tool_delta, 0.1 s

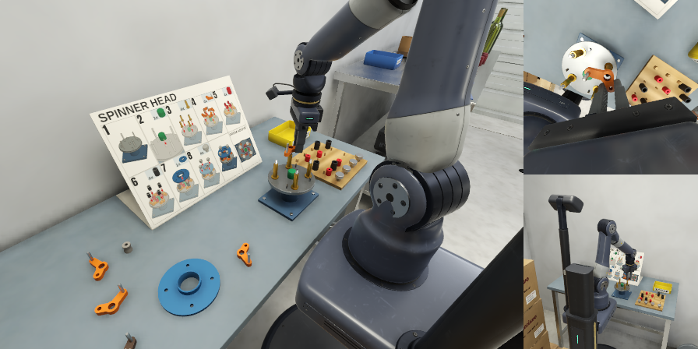R 111 363 622, -3 100 0, -10 0 100, 15. Base. Camera 1314, 2 60 80, 100 -3 0

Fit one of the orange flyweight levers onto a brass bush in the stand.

R498500510499503499485 B500500500
